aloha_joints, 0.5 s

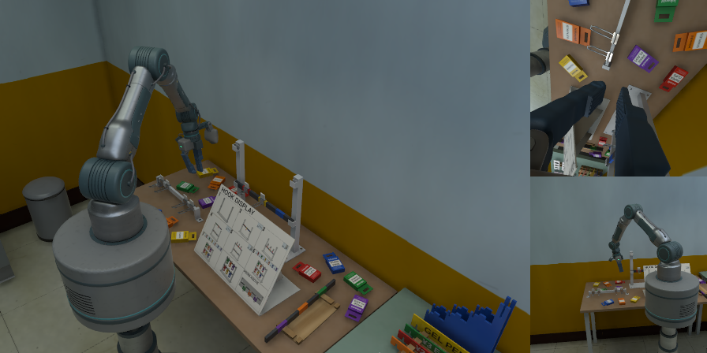R joints -16 48 96 -15 42 132, 576 109 227, -6 -19 -98, 97 -25 -1, 22. Torso joints 349. Base. Camera -685 -928 1240, 73 41 -55, 50 -87 1
[-0.272, 0.845, 1.681, -0.253, 0.741, 2.296, 0.24, 0.349, 0.000, 0.000, 0.000]

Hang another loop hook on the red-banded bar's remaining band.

[-0.392, 1.039, 1.586, -0.252, 0.667, 2.510, 0.24, 0.349, 0.000, 0.000, 0.000]
